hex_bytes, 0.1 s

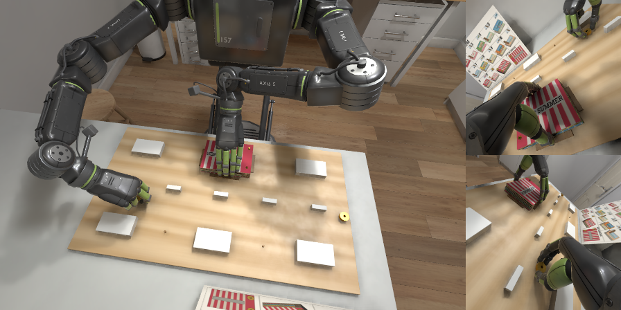R -257 607 249, 0 100 0, 99 0 -13, 18, tips 16 31 123, 24 63 125, 6 64 125, -10 41 57, -22 41 52. L -16 598 388, 1 100 -1, 7 1 100, 96, tips 7 3 124, 22 -114 120, 4 -114 124, -14 -115 119, -28 -113 96. Base. Camera 636, 1 84 54, 100 -2 0

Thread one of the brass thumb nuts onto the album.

800800800800800800F9D8008008008008008008008008008008008008008008007FF8007EE8008008000008018267F38007E57F38007E47F47F57F17F27FC7EE7FB800800800
